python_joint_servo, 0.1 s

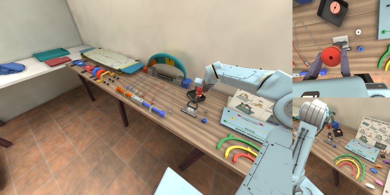R joints 3 38 45 82 -64 64 -147, 646 230 1036, 40 2 -92, 5 -100 0, 45. Torso joints 468. Base. Camera 5 234 1459, 58 44 -69, 60 -80 0
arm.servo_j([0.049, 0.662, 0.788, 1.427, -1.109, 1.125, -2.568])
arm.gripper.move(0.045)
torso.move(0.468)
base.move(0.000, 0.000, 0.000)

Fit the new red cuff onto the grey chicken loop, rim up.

arm.servo_j([0.046, 0.666, 0.785, 1.427, -1.112, 1.126, -2.568])
arm.gripper.move(0.037)
